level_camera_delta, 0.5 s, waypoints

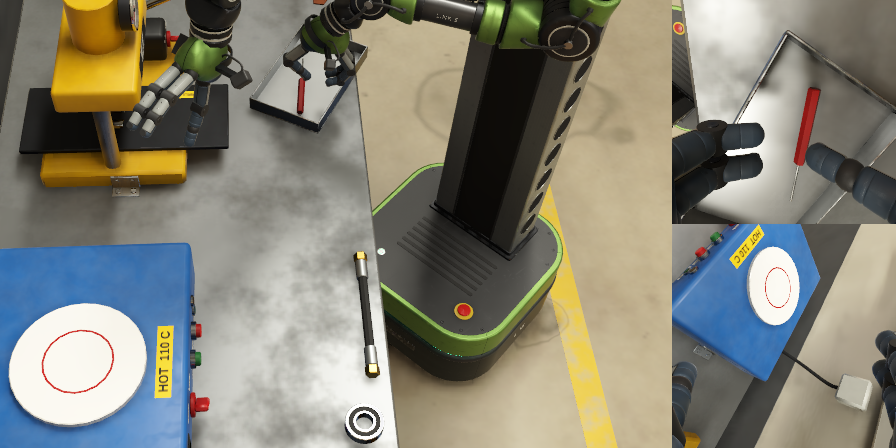R -197 1023 894, -43 62 -65, -34 -78 -53, 126, tips 0 -75 146, 12 74 147, -12 74 147. L 21 1313 1286, -9 100 0, -100 -9 -3, 27, tips 0 23 130, 12 -21 131, -12 -21 131. Camera 1383, 3 81 58, 100 -4 0

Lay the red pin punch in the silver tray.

R501500500i500500500m500500500 L571461447500488500500t500500500i500500500m500500500
